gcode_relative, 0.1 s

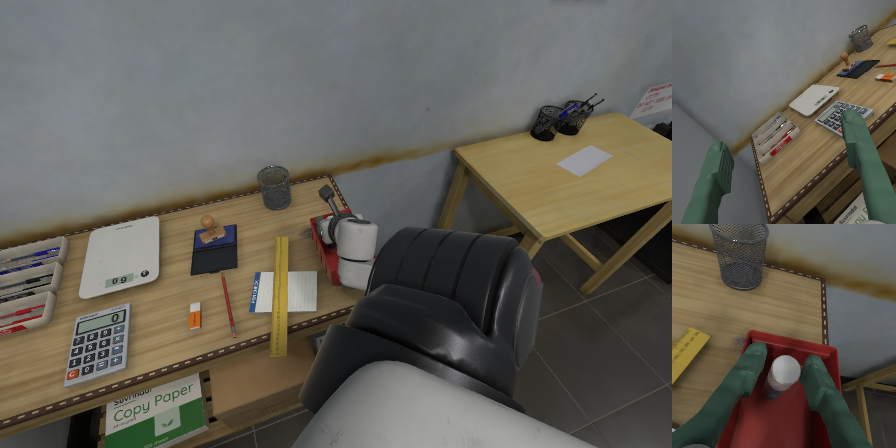R 324 -550 98, 54 -59 -60, -74 -68 0, 34. L 581 172 208, 44 -89 -7, -85 -39 -35, 100. Camera 84 -72 671, 29 -61 -74, -90 -43 0

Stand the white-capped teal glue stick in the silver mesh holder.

T1 G91 G1 X0.0 Y0.0 Z0.0 A0.0 B0.0 C0.0 S14.4
